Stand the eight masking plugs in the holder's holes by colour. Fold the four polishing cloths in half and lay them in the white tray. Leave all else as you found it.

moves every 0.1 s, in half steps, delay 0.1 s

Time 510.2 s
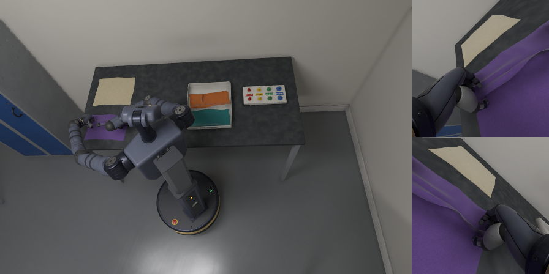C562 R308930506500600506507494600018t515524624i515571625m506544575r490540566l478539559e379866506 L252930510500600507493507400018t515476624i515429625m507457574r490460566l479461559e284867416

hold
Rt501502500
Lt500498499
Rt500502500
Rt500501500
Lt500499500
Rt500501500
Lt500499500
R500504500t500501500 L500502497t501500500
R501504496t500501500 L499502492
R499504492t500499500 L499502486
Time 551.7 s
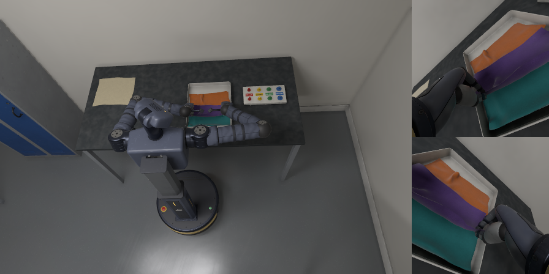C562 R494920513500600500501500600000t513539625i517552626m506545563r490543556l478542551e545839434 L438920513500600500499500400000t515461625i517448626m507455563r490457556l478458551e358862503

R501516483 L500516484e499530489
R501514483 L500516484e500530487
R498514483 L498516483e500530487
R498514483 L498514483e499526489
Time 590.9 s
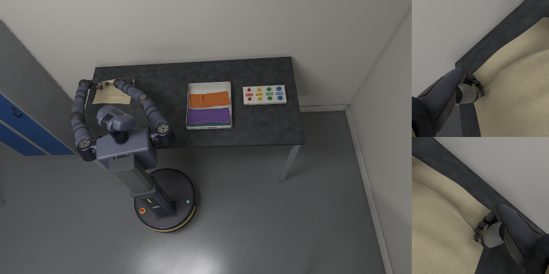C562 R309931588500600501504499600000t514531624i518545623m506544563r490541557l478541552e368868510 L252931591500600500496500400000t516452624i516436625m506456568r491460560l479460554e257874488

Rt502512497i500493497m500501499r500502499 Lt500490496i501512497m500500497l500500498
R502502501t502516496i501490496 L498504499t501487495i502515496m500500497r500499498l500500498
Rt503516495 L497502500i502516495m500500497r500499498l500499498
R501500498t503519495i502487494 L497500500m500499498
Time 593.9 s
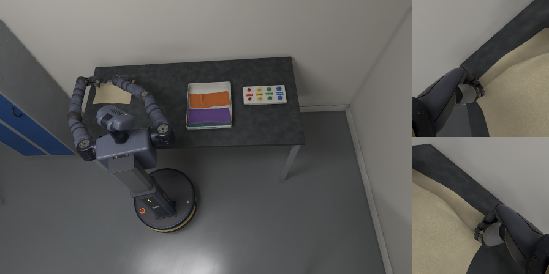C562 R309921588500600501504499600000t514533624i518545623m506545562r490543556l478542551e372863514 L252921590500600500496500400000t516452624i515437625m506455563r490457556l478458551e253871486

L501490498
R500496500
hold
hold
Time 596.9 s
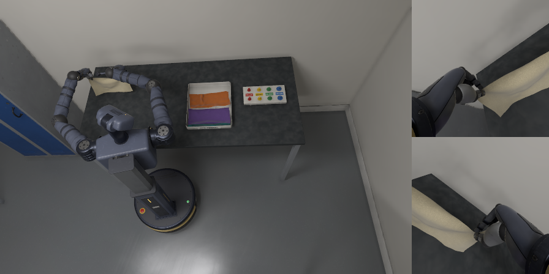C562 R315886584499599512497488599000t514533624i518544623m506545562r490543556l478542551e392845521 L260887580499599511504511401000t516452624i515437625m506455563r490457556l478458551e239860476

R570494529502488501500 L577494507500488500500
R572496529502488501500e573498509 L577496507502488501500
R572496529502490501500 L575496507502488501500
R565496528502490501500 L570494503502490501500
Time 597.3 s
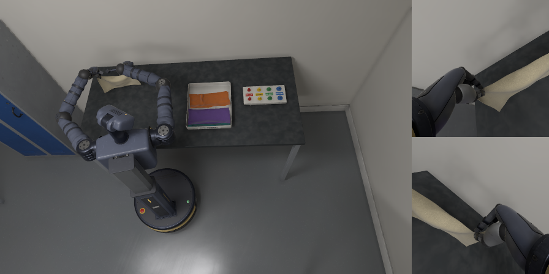C562 R330886590498599512488488598000t514533624i518544623m506545562r490543556l478542551e408845523 L276886582498599512513513402000t516452624i515437625m506455563r490457556l478458551e245860483

R559496526500488500500 L566494502500490500500
R558494524500488500500 L563494503501488498500e534488528
R556494523502490501500 L561494501503488500500
R556494523502490501500e546500494 L561494501502490501500
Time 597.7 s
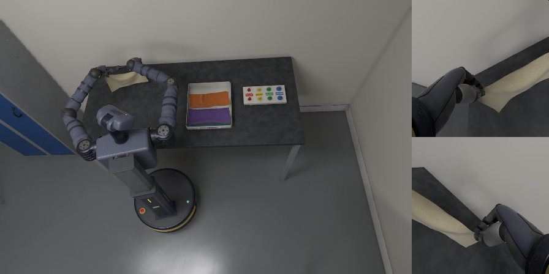C562 R343885596497599513480487597000t513533624i518544623m506545562r490543556l478542551e419847523 L290885583497599513522513403000t516452624i515437625m506455563r490457556l478458551e252858488

R556494523502488501500e544498494 L561494501500490500500
R555494525502488501500e538504495 L561496501502488501500
R555496525500490500500e535502492 L561496501502488501500
R555496525501490498500 L560494503502488501500
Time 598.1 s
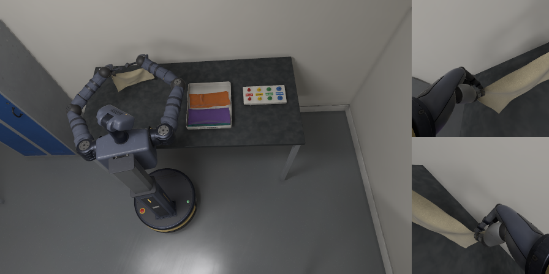C562 R355883601495599513472486595000t513533624i518544623m506545562r490543556l478542551e428847521 L304883583495599514530515406000t516452624i515437625m506455563r490457556l478458551e262856494

R556494523503488500500 L560494503502490501500
R555494522502488501500 L563494503500490500500
R556494523502488501500 L563494503500488500500
R555494525502488501500 L561496501502488501500
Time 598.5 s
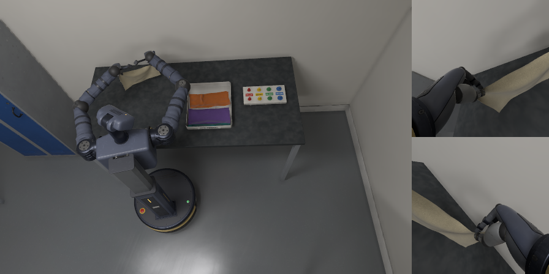C562 R367882607494599514463485592000t513533624i518544623m506545562r490543556l478542551e435848519 L317882584494599514538515409000t515452624i515437625m506455563r490457556l478458551e274855499

R555494525502490501500 L561496501502490501500
R553494523502490501500 L561494501503490500500
R555494522503488500500 L560494503503490500500
R556494523503488500500 L561494504502490501500
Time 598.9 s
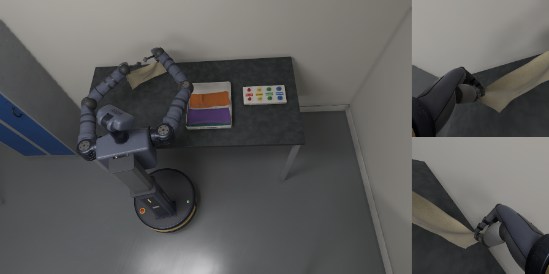C562 R379881612492599515456483588000t513533624i518544623m506545562r490543556l478542551e438850518 L331881584492599515545517412000t515452624i515437625m506455563r490457556l478458551e288854502

R553494523500488500500e503506500 L560494503502490501500e564456504
R542496519500492500500e499496502 L548496501502492501500e551454501
R527498512502494501500 L530494501501494498500e538474501
R512496505 L514498499e520492501
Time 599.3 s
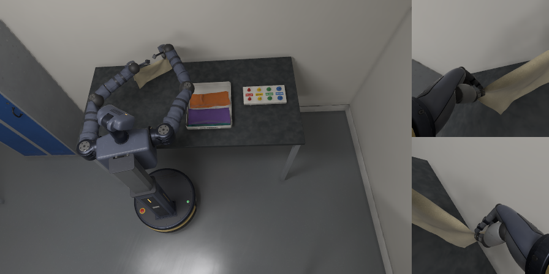C562 R389880617491598515449483584000t513533624i518544623m506545562r490543556l478542551e439850518 L342880585490598515551518416000t515452624i515437625m506455563r490457556l478458551e300847503

Le504496501
R498498499501500498500 L498500499500500500500
R500500500
hold
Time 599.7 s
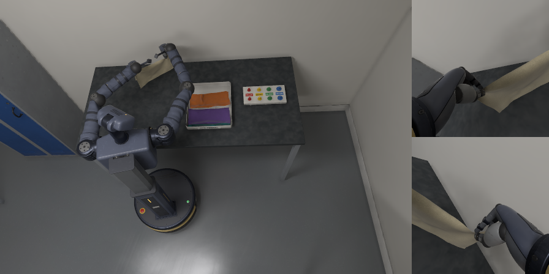C562 R390880617491598515448482584000t512533624i518544623m506545562r490543556l478542551e439850518 L343880585491598515552517416000t515452624i515437625m506455563r490457556l478458551e300846503

hold
hold
hold
hold
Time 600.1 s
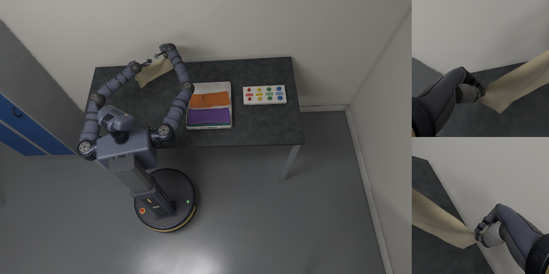C562 R390880617491598515448482584000t512533624i518544623m506545562r490543556l478542551e439850518 L343880585491598515551517416000t515452624i515437625m506455563r490457556l478458551e300846503

hold
L500500500
hold
hold
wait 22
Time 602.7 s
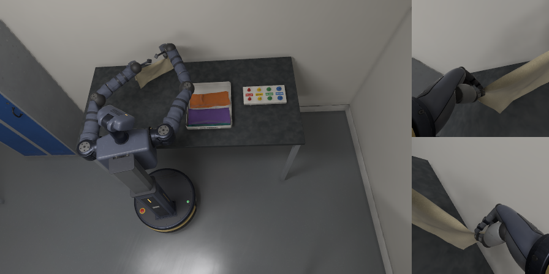C562 R390880617491598515448482584000t512534624i519543623m506545562r490543556l478542551e439850518 L343880585491598515551517416000t515452624i515437625m506455563r490457556l478458551e300846503

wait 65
B500500498
B500500489
B500500476
R506500499 L506500499 B500500462
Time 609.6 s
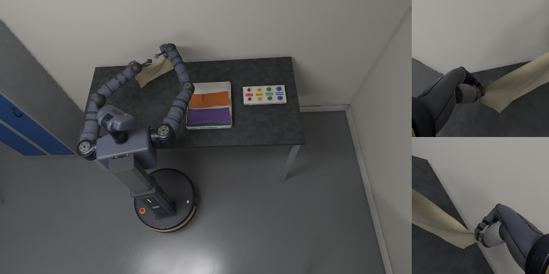C562 R394880616491598516450482585000t512534624i519543623m506545562r490543556l478542551e442850515 L346880585491598515550517415000t515452624i515437625m506455563r490457556l478458551e303846505

B500500450
R507500498 L507498498 B500500440
B500500433
R500498497 B500500428
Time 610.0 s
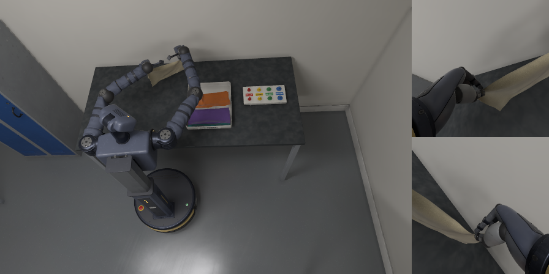C562 R427880608494598517464482592000t512534624i519544623m506545562r490543556l478542551e459851499 L375880585494598516535517408000t516452624i515437625m506455563r490457556l478458551e321846513

R500498497 B500500426
L501500498 B500500427
R501498498 B500500430
B500500436
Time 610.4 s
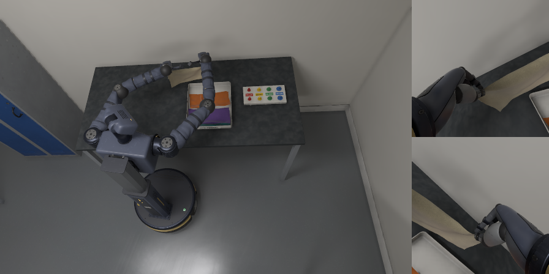C562 R473880584498598518488482598000t513533624i518544623m506545562r490543556l478542551e475851474 L417880575498598517512517402000t516452624i515437625m506455563r490457556l478458551e344846518

R497498500 B500500445
L494498501 B500500456
B500500468
R495500503 B500500481
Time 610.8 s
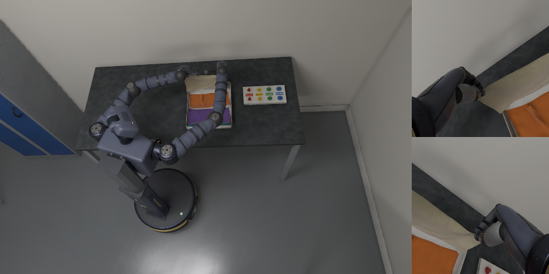C562 R494880568500598518501482598000t513533624i518544623m506545562r490543556l478542551e483851457 L438880566500598518499518402000t516452624i515437625m506455563r490457556l478458551e358846519

L496500502
R495500503 L495500503
hold
hold
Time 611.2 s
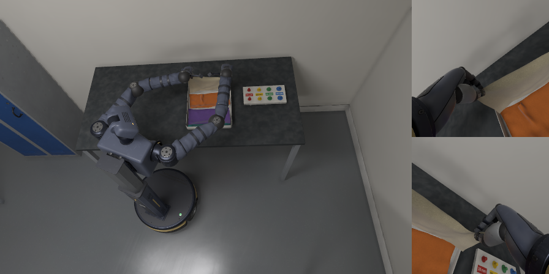C562 R497880565501598518503482598000t513533624i518544623m506545562r490543556l478542551e483851456 L440880565500598517497517402000t516452624i515437625m506455563r490457556l478458551e359846520

hold
hold
L500500500
hold
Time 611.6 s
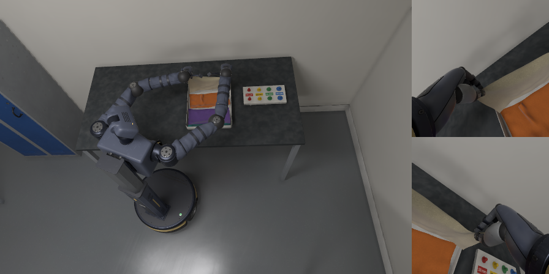C562 R497880565501598518503482598000t513533624i518544623m506545562r490543556l478542551e483851456 L440880565500598517497517402000t516452624i515437625m506455563r490457556l478458551e359846520

hold
hold
hold
hold
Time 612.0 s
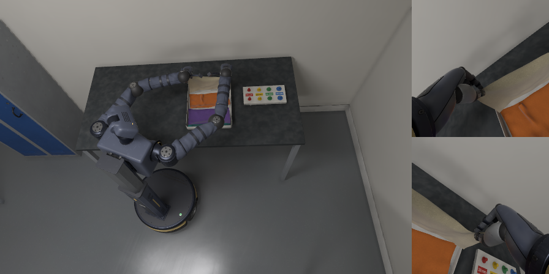C562 R497880565501598518503482598000t513533624i518544623m506545562r490543556l478542551e483851456 L440880565500598517497517402000t516452624i515437625m506455563r490457556l478458551e359846520

hold
hold
hold
hold
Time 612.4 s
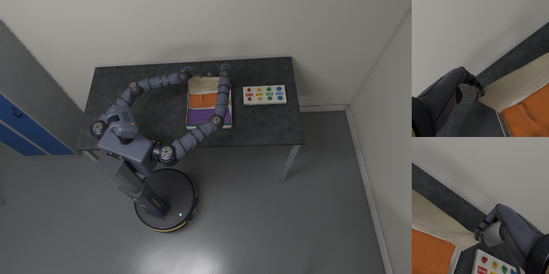C562 R497880565501598518503482598000t513533624i518544623m506545562r490543556l478542551e483851456 L440880565500598517497517402000t516452624i515437625m506455563r490457556l478458551e359846520

hold
hold
hold
hold
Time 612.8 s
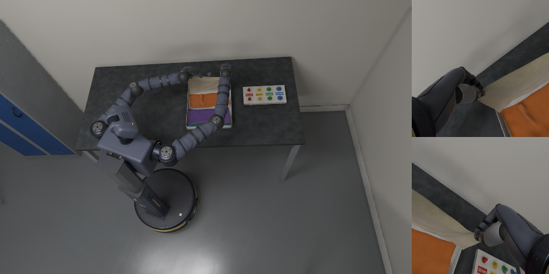C562 R497880565501598518503482598000t513533624i518544623m506545562r490543556l478542551e483851456 L440880565500598517497517402000t516452624i515437625m506455563r490457556l478458551e359846520

hold
R500502510503500500500 L498500512503500500500
R499508523504500501500 L498502524506500499500
R496514533506500499500 L498508534508498499500
R497516539508500499500 L498512540511498499500
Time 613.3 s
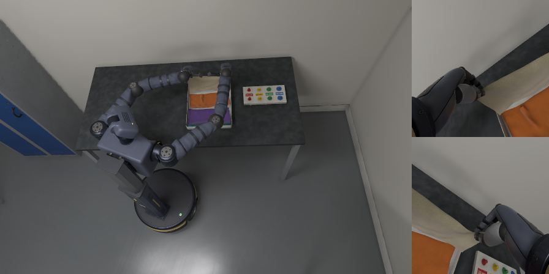C562 R497882570501598521503479598000t513533624i518544623m506545562r490543556l478542551e480852460 L440881569501598521497521402000t516452624i515437625m506455563r490457556l478458551e359847519

R498518537510498500500 L501512537511500499500
R500518531510498500500 L500512531510500500500
R502520525508500499500 L501518527510498500500
R501524521507500498500 L501522527508500499500
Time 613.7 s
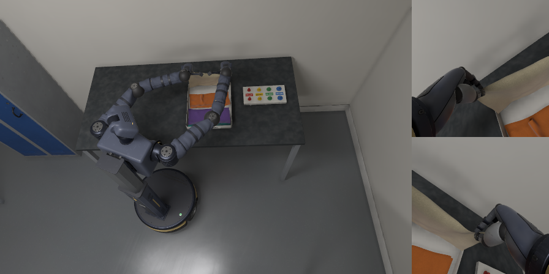C562 R497885576500596527502473596000t513533624i518544623m506545562r490543556l478542551e475855465 L440883576500596528498528404000t516452624i515437625m506455563r490457556l478458551e360850519

R500528518507500498500 L502526525506500499500
R500532518506500499500 L502528523506500499500
R501530514506502499500 L501526514506500499500
R501528511507502501500 L500522510506500499500
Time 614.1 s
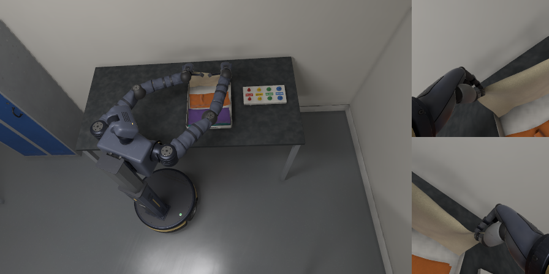C562 R497891581501595531502469595000t513533624i518544623m506545562r490543556l478542551e472858468 L441889582501595532498532405000t516452624i515437625m506455563r490457556l478458551e362853518

R502522504506500499500 L499514502
R500516500 L501508493
R499510492 L498506483
R500506482 L498506475
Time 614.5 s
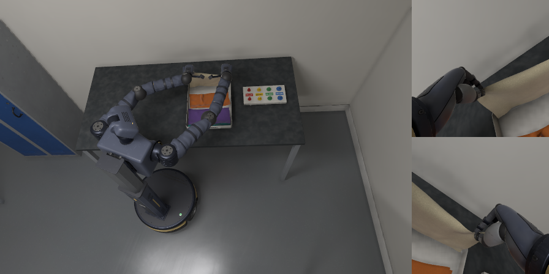C562 R497896582501594534502466594000t513533624i518544623m506545562r490543556l478542551e472861467 L441892581501594534498534406000t516452624i515437625m506455563r490457556l478458551e361855518

R500504474 L499504470
R500504472499500502500 L501504467497500500500e496494505
R499506470e531502466 L499506470
R499508470e530500467 L496508473
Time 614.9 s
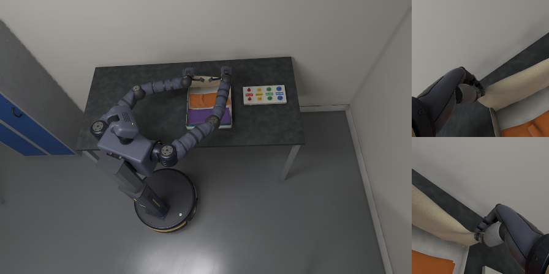C562 R497897576501594533502467594000t513533624i518544623m506545562r490543556l478542551e479863460 L440894575501594533498533406000t516452624i515437625m506455563r490457556l478458551e359854520

R498508475497500500500e521500471 L498508475497500500500
R498512477e516504477 L499512476
R499512479e516502477 L499512476
R498516477e516506477 L498514477497500500500
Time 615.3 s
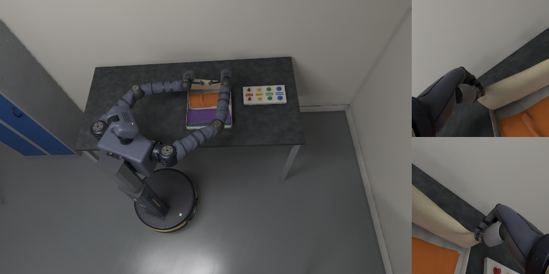C562 R497900571501595532502468595000t513533624i518544623m506545562r490543556l478542551e484863454 L440896569501595532498532405000t516452624i515437625m506455563r490457556l478458551e358855520

R500512482499500502500 L497512482
R499508489 L499508486
R498504496
R498502499
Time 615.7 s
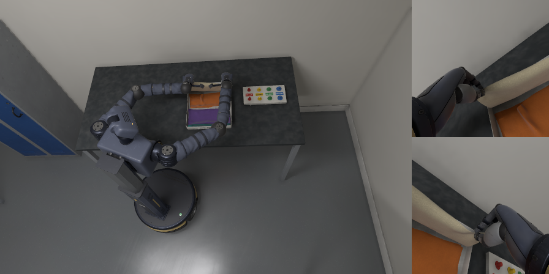C562 R496902567500595531502469595000t513533624i518544623m506545562r490543556l478542551e486865451 L440898566501595531498531405000t516452624i515437625m506455563r490457556l478458551e358856521

hold
hold
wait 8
R499504494498500499500 L499504494
R499508489 L500510487
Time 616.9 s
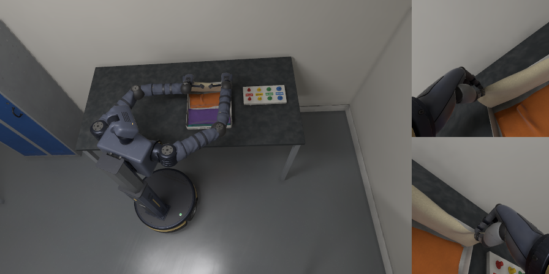C562 R496903567501595531502469595000t513533624i518544623m506545562r490543556l478542551e486864451 L440899565501595531498531405000t516452624i515437625m506455563r490457556l478458551e358856521

R500512484 L500516482499500502500
R501516480497500500500 L499518476497500500500
R499518479 L499520476
R499518479497500500500 L499520476497500500500
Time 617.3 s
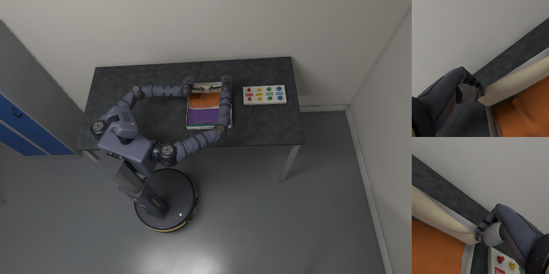C562 R496906563501596529502470596000t513533624i518544623m506545562r490543556l478542551e488866447 L440902561501595530498530405000t516452624i515437625m506455563r490457556l478458551e358859520

R501518480497500500500 L499520476
R500518482497500500500 L499520476497500500500
R499518479497500500500 L499522476497500500500
R499518479 L499522476497500500500
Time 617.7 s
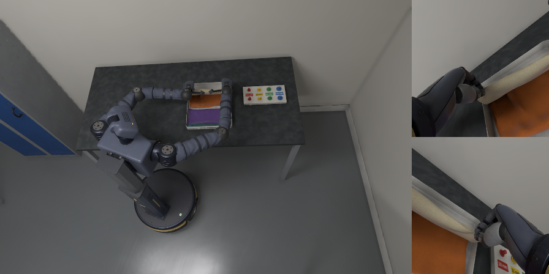C562 R496910558501596527502473596000t513533624i518544623m506545562r490543556l478542551e489867443 L440908555500596528498528404000t516452624i515437625m506455563r490457556l478458551e358861520

R498518480497500500500 L499522476497500500500
R498518480 L499522476497500500500
R498518480497500500500 L499522476497500500500
R498518480 L498522477
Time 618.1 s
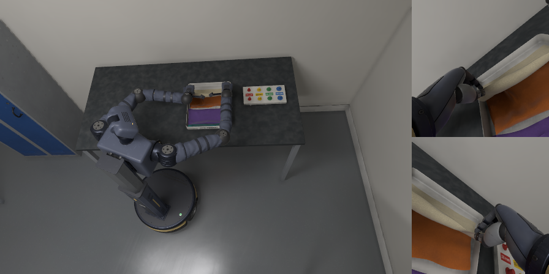C562 R496914554501597526502474597000t513533624i518544623m506545562r490543556l478542551e491868439 L440912550500597526498526403000t516452624i515437625m506455563r490457556l478458551e358864519

R498518480 L498522477497500500500
R498518480497498500500 L498522477
R499516479 L498520477
R498516480497500500500 L498518477498500499500
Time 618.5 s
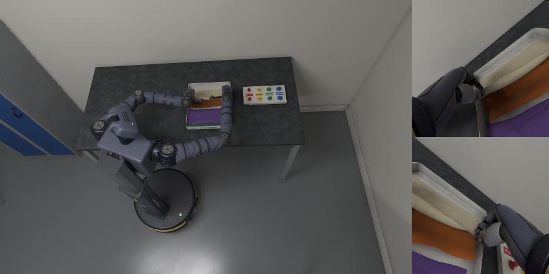C562 R496918550500597525502475597000t513533624i518544623m506545562r490543556l478542551e492869435 L439917545500597525498525403000t516452624i515437625m506455563r490457556l478458551e358868519

R498514480 L498516477497500500500
R498514480 L498516477
R498512480 L498516477e503504497
R500510482497500500500 L498514480498500499500
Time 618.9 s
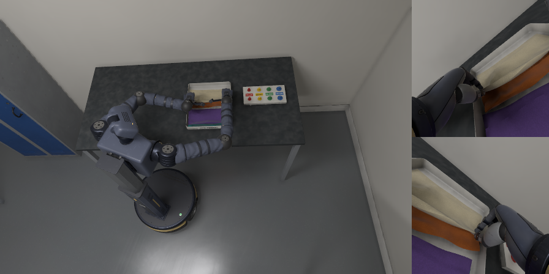C562 R496921545500597523502477597000t513533624i518544623m506545562r490543556l478542551e493870432 L439921540500597524498524403000t516452624i515437625m506455563r490457556l478458551e359870518

R498510483 L498512480497500500500
R497510485 L498512480
R497508485497500500500e505492488 L498510483497500500500
R500504487 L500508484
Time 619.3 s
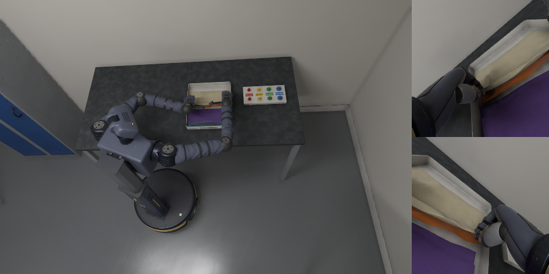C562 R496923542500598522502478598000t513533624i518544623m506545562r490543556l478542551e494870429 L439923536500598522498522402000t516452624i515437625m506455563r490457556l478458551e359871517

R500502490 L499504489497500500500
R498502493 L499502492
L499502494
hold
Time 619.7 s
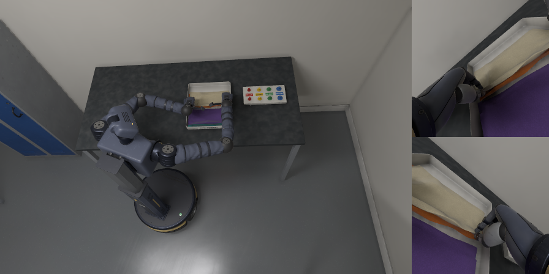C562 R495924540500598521502479598000t513533624i518544623m506545562r490543556l478542551e495869428 L439924534500598521498521402000t516452624i515437625m506455563r490457556l478458551e359872517

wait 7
Rt503516495i501490495m500500501 Lt501489496i502514496r499500500l500500501
Rt503508498i499502500m500499505r500500503l501499503 Lt500502499i501506498m500500503r500501503l500500503
Rt502497500i497517503m500499509r500498508l501497505 Lt500512500i500497500m500503506r500502508l501502507
Rt502493500i496522502m500501508r500498506l501498507 Lt500522500i500492500m500501510r500501506l501502505
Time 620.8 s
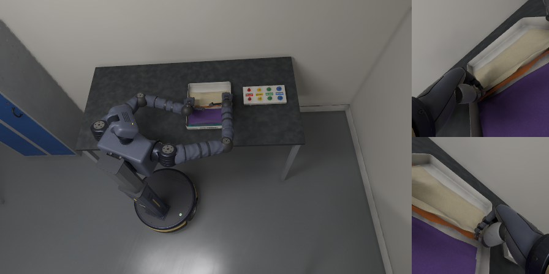C562 R495924540500598521502479598000t512534624i518547624m506544565r490543558l479541552e495869428 L439924534500598521498521402000t516454624i515438625m506456564r490458558l478459552e359872517

Rt503491500i497521500m500500506r500499503 Lt499524500i499490501r500501503l500501503
Rt501494500i499511500m500500502r500500502l500500504 Lt499515500i499494500r500500502l500500502
Rt500498500i500503500m500499501r500500502l500500502 Li500499500m500500502r500500502
Rm500499501r500500502 Lr500500502l500500502
